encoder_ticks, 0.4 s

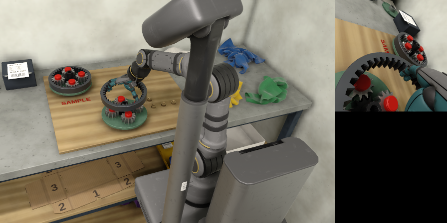R joints -9 -2 6 115 17 38 -30, 439 147 97, -7 -5 -100, 82 56 -9, 81, tips 1 -17 97, 17 110 89, 5 111 90. Torso joints 447. Base. Camera -464 419 814, 69 -35 -63, -38 -92 10
1949,2021,2121,3354,2240,2483,1709,81,1,-17,97,17,110,89,5,111,90,447,0,0,2048

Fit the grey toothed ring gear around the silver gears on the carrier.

1938,1985,2130,3414,2247,2463,1707,81,12,-51,61,25,124,77,0,131,71,448,0,0,2048
